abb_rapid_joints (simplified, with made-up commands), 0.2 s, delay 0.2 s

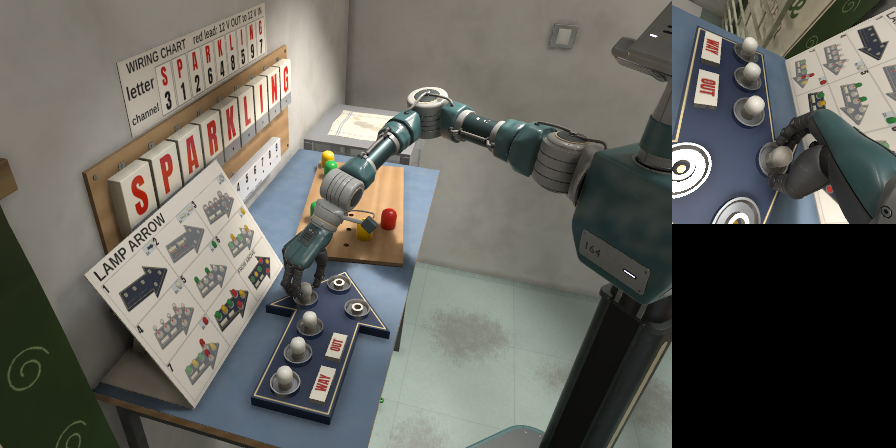R joints 92 77 -107 105 76 -39 16, 533 -333 58, 1 0 -100, 96 30 0, 36, tips 15 21 125, 24 72 125, 6 72 125, -10 40 66, -22 39 60. Torso joints 699. Base. Camera 840 417 758, -37 -75 -55, -90 43 3
MoveAbsJ [92.5,77.4,-107.4,104.6,75.8,-39.3,16.3], v10, fine, tool0;
g_MoveTo 35.6;
Set_thumb [15.2,21.4,124.6];
Set_index [24.0,71.9,125.1];
Set_middle [6.4,72.2,125.3];
Set_ring [-10.0,39.9,65.7];
Set_little [-21.5,39.0,59.7];
Set_torso [699.4];
Set_base [0.0,0.0,0.0];

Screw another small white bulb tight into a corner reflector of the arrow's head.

MoveAbsJ [89.3,73.9,-104.0,91.7,113.6,-44.8,-42.6], v300, fine, tool0;
g_MoveTo 35.7;
Set_thumb [15.4,22.1,124.1];
Set_index [23.9,71.9,125.1];
Set_middle [6.3,72.5,125.3];
Set_ring [-10.0,40.0,65.9];
Set_little [-21.1,39.1,59.2];
Set_torso [703.2];
Set_base [0.1,0.0,0.0];
